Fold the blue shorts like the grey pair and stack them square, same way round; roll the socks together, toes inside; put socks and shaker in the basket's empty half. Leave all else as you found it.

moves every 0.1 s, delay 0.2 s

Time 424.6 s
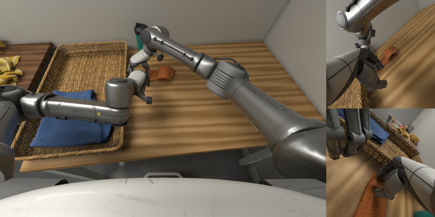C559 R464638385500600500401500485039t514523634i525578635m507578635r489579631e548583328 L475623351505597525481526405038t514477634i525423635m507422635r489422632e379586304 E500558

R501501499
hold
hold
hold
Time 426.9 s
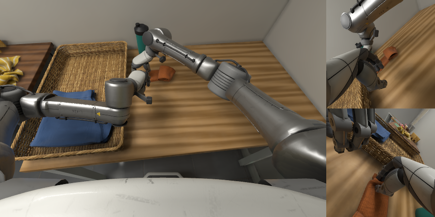C559 R467639386500600500401500485012t516535634i525563636m507563635r489563632e549584328 L475623351505597525481526405038t514477634i525423635m507422635r489422632e379586304 E500558

R504502499t501504501i500494500m500495500r500494500
R504502498t501504500i500493499m500494499r500494500
R503502498t501505500i500492498m500494499r500494500
Rt501507500m500493499
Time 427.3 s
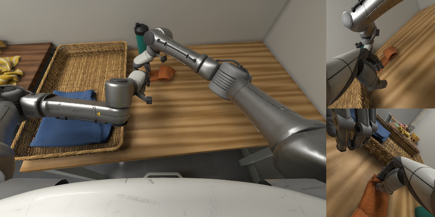C559 R468639386500600500401500485003t517539635i525558637m507559636r489556632e550584328 L475623351505597525481526405038t514477634i525423635m507422635r489422632e379586304 E500558

R502502499t500503499i499497499m499498499
Rt501511497i497493498m499495498
Rt502518494i496489496m499492496
Rt503522493i496486495m499490496
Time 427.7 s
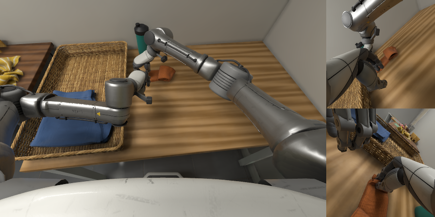C559 R468639386500600500401500485001t517539635i526556636m507558637r489552632e550584328 L475623351505597525481526405038t514477634i525423635m507422635r489422632e379586304 E500558

Rt503522492
Rt502521492
Rt502521492
Rt502521492
Rt502522492
Rt502522492
Rt502522492
Rt502522492
Rt502522492
R502501498t502522492
R502498499499500501500t502522492
R502494499499501502500t502522492
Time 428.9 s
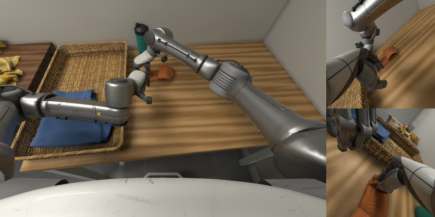C559 R468639386500600500401500485000t517540635i524555636m506556637r489551632e550584328 L475623351505597525481526405038t514477634i525423635m507422635r489422632e379586304 E500558

R502490499500501503500t502521492
R503487499500501504500t502521492
R504485499499501504500t502522492
R505485499499501504500t502522492
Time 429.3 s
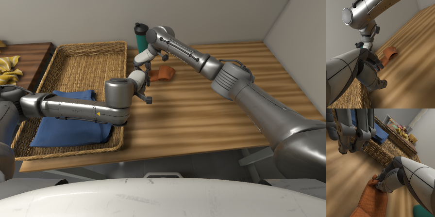C559 R469636386496600500401496486000t517540635i524555636m506555637r489551632e553584327 L475623351505597525481526405038t514477634i525423635m507422635r489422632e379586304 E500558

R507485500500501504500t502522492
R508485501500502505500t502521492
R510485500499502505500t502521492
R513485500499502505500t502521492
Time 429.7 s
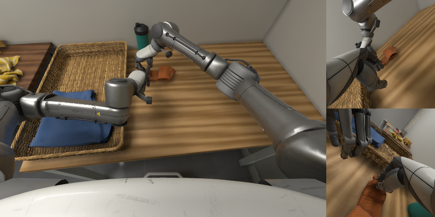C559 R471630387490600499401490488000t517540635i524555636m506555637r489551632e558585327 L475623351505597525481526405038t514477634i525423635m507422635r489422632e379586304 E500558

R515486501499503506500t502521492 L501499499
R516488502499503506500t502521492
R517489502500503506500t502521492
R516490501500503506500t502521492
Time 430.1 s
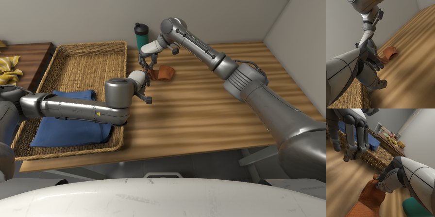C559 R476624388482598498402482492000t517540635i524555636m506555636r489551632e565586326 L475623351505597525481526405038t514477634i525423635m507422635r489422632e379586304 E500558

R517493501500503506500t502521492
R517494501500502506500t502521492
R517495500499502506500t502521492
R516497500499503505500t502521492
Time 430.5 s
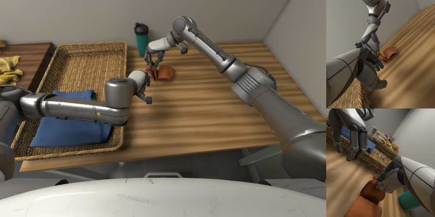C559 R483621389474596499404474496000t517540635i524555636m506555636r489551632e572589324 L475623351505597525481526405038t514477634i525423635m507422635r489422632e379586304 E500558

R515499501500503505500t502521492
R513499500500502505500t502521492
R513499500500502505500t502521492
R512501500500501504500t502521492
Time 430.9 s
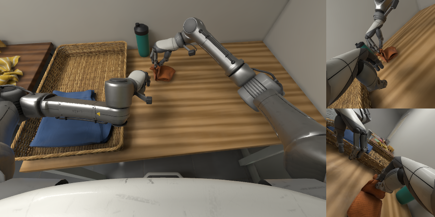C559 R488620389466594500406466500000t517540635i524555636m506555636r489551632e577592321 L475623351505597525481526405038t514477634i525423635m507422635r489422632e379586304 E500558

R509501500500501503500t502521492
R507501500500501503500t502521493
Rt502521493
R502499499t502521492
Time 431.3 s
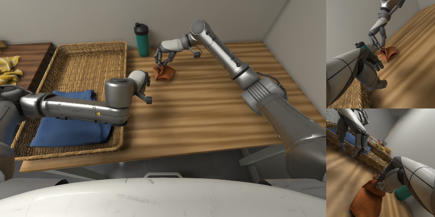C559 R492621390461592500408461502000t517540635i524555636m506555636r489551632e580594319 L475623351505597525481526405038t514477634i525423635m507422635r489422632e379586304 E500558

Rt502521492
Rt502521492
Rt502521492
Rt502521492
R500499499t502521492
R499499499t502521492
Rt502521492
Rt502521492
Rt502521492
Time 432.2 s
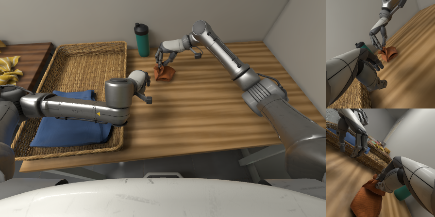C559 R492621390461592500408461502000t517540635i524555636m506555636r489551632e580594319 L475623351505597525481526405038t514477634i525423635m507422635r489422632e379586304 E500558

Rt502521492
R503499499500501501500t502521492
R506499499500501502500t502521492
R508500499500501503500t502521492
R510501500501502504500t502521492
R511501500501502505500t502521492
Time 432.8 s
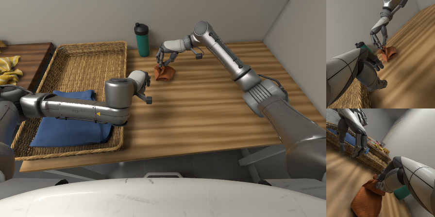C559 R494621390459591501409459503000t517540635i524555636m506555636r489551632e582595317 L475623351505597525481526405038t514477634i525423635m507422635r489422632e379586304 E500558

R512501500501502505500t502521492
R512503499500502505500t502521492
R512505500500503505500t502521492
R511507500500503505500t502521493e505506493
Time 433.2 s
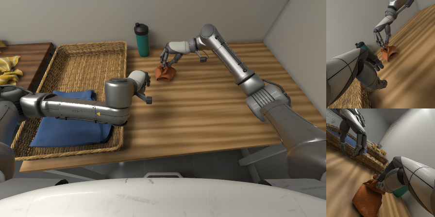C559 R498622391452588503412452505000t517540635i524555636m506555636r489551632e585599314 L474623351505597525481526405038t514477634i525423635m507422635r489422632e379586304 E500558

R511508500501502506500t502521493
R511508500501502505500t502521492
R509510499500501504500t502521492
R507509499500501503500t502521492
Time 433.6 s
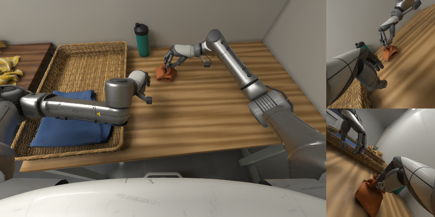C559 R503625391446584505416446508000t517540635i524555636m506555637r489551632e587602310 L474623351505597525481526405038t514477634i525423635m507422635r489422632e379586304 E500558

R506508499500501502500t502521492
R504505499500501501500t502521492
R502501499t502521492
Rt502521492
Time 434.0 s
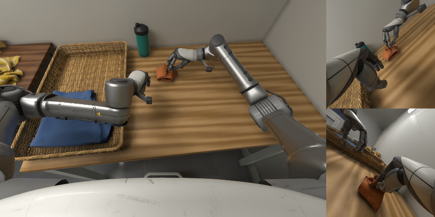C559 R505629391443582506418443509000t517540635i524555636m506555637r489551632e587604308 L474623351505597525481526405038t514477634i525423635m507422635r489422632e379586304 E500558

Rt502521492
Rt502521492
Rt502521492
Rt502521492
R500498499500500499500t502516495i499492497m500497498r500504501
R501495498500500497500t498496499i502513502m501515500r499517502
R501494498500500495500t495472500i502535501m501535500r500536502
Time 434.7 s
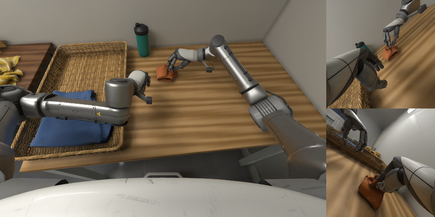C559 R505629391444582506418443509000t517540635i525555636m506555637r489552632e587604309 L474623351505597525481526405038t514477634i525423635m507422635r489422632e379586304 E500558

R500494498500499495500t494464499i502539499m500539499r500537500
R499495499500499495500t495469499i499529498r500524498
R498497499500500495500i498514498r500511498
R498497498499500495500m500504499r500508498
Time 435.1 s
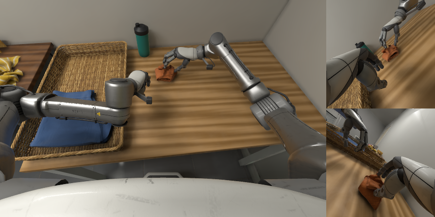C559 R506627391450586506414449509068t512509635i527592636m506594636r489590633e589602310 L474623351505597525481526405038t514477634i525423635m507422635r489422632e379586304 E500558

R498496498499500495500
R498497499500499495500
R498498499500499495500
R498498499500500495500
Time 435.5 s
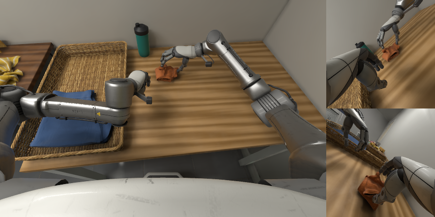C559 R505626391456590505411456509077t511504634i525597636m506598635r489598631e589599312 L474623351505597525481526405038t514477634i525423635m507422635r489422632e379586304 E500558

R497498499500500495500
R497498498499500495500
R497498498499499495500
R498499499500499495500
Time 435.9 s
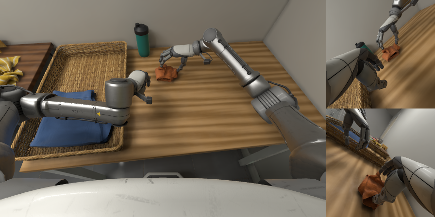C559 R504626391463593504408463509078t511504634i525597636m506598635r489598631e588597314 L474623351505597525481526405038t514477634i525423635m507422635r489422632e379586304 E500558

R498498499500500495500
R498498498500500495500
R497499498500500495500
R497499499499500495500
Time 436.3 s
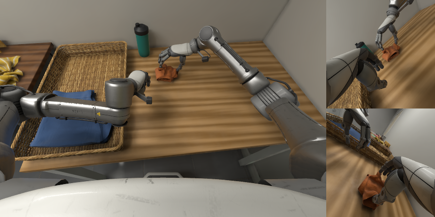C559 R503626390470595503405470508078t511504634i525597636m506598635r489598631e588595316 L475623351505597525481526405038t514477634i525423635m507422635r489422632e379586304 E500558

R497499499499500495500
R497499498500499495500
R497499498500499495500
R497499499500500495500
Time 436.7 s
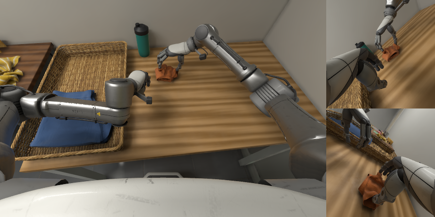C559 R502626390477597502403477508078t511504634i525597636m506598635r489598631e586592318 L475623351505597525481526405038t514477634i525423635m507422635r489422632e379586304 E500558

R497499499500500495500
R497500499500500495500
R497500498499500495500
R497500498499499496500
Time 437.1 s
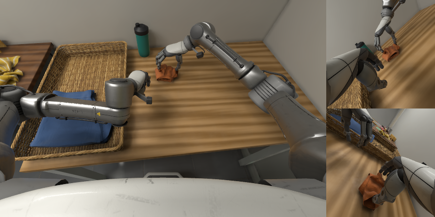C559 R501627390484599502402484508078t511504634i525597636m506598635r489598631e584590320 L475623351505597525481526405038t514477634i525423635m507422635r489422632e379586304 E500558

hold
R500499499
hold
hold
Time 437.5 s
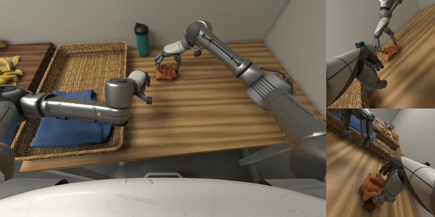C559 R501627390488599501401488507078t511504634i525597636m506598635r489598631e583589321 L475623351505597525481526405038t514477634i525423635m507422635r489422632e379586304 E500558

hold
R499499499501500499500
hold
R498500498500500498500
R498500498499500498500
R498500498500500497500
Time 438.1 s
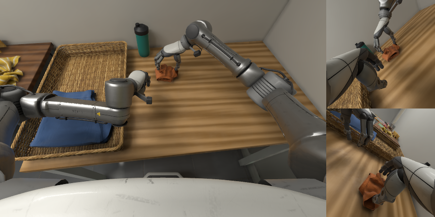C559 R501627390489599501401489507078t511504634i525597636m506598635r489598631e583589321 L475623351505597525481526405038t514477634i525423635m507422635r489422632e379586304 E500558

R498500499500500497500
R498500499500500497500
R499500499500501497500
R499500498500501497500
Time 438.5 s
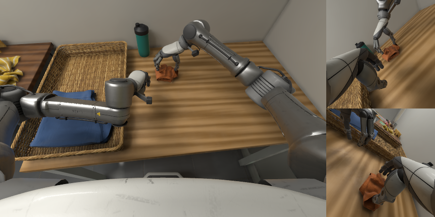C559 R500628390493600501400493507078t511504634i525597636m506598635r489598631e581588322 L475623351505597525481526405038t514477634i525423635m507422635r489422632e379586304 E500558

R499500498500500497500
R499500498500500497500
R499500498500500497500
R499499498500500497500
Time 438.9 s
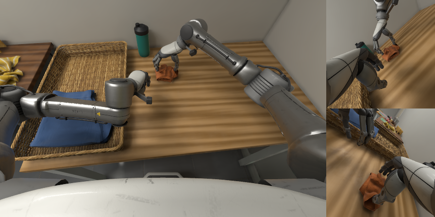C559 R499628390498600501400498508078t511504634i525597636m506598635r489598631e580587323 L475623351505597525481526405038t514477634i525423635m507422635r489422632e379586304 E500558

R500499498500500496500
R501499498500500497500
R503499498500500497500
R507499498
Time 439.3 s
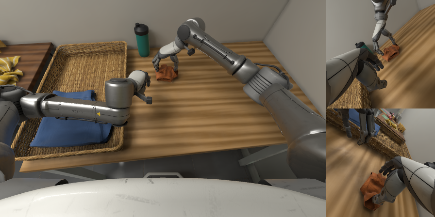C559 R499628389503600500400503508078t511504634i525597636m506598635r489598631e579586324 L475623351505597525481526405038t514477634i525423635m507422635r489422632e379586304 E500558

R511499498500500498500
R513499498500500498500
R513499498
R511498498
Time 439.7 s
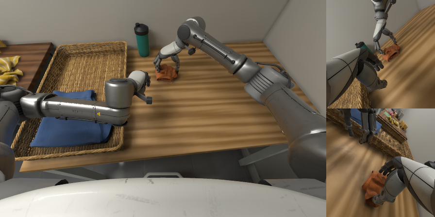C559 R503628389506600500400506508078t511504634i525597636m506598635r489598631e581585323 L475623351505597525481526405038t514477634i525423635m507422635r489422632e379586304 E500558

R511498498
R511497499
R511498499
R510498499
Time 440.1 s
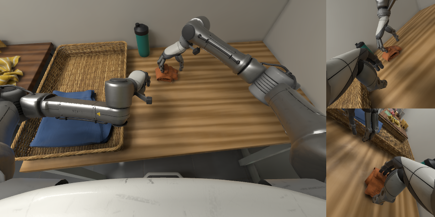C559 R507628388507600500401506508078t511504634i525597636m506598635r489598631e585585322 L475623351505597525481526405038t514477634i525423635m507422635r489422632e379586304 E500558

R510499498
R510500498
R510500498e505496501
R509500498
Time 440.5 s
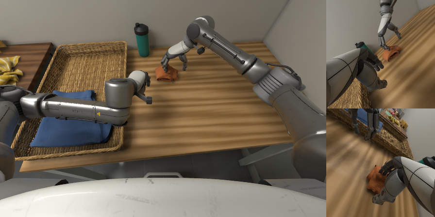C559 R512628388506600501401506508078t511504634i525597636m506598635r489598631e588585321 L475623351505597525481526405038t514477634i525423635m507422635r489422632e379586304 E500558

R509500498
R509500498
R508500499499500499500
R507500499
